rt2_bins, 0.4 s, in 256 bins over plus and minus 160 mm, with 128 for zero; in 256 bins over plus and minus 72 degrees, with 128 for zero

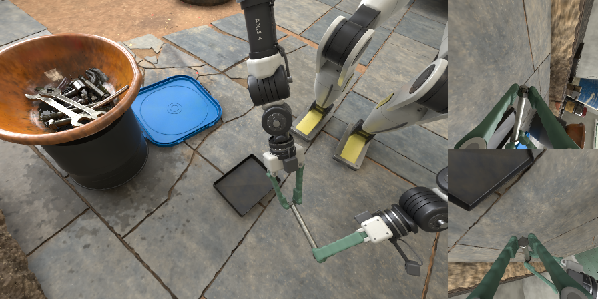R 461 4 144, 24 58 -77, -85 52 12, 23. L 537 135 150, 68 -40 -62, 50 -36 79, 22. Camera 792 -38 747, -47 -29 -83, -62 78 8

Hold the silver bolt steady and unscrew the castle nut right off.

0 127 128 122 128 128 128 254 127 128 122 128 128 128 255
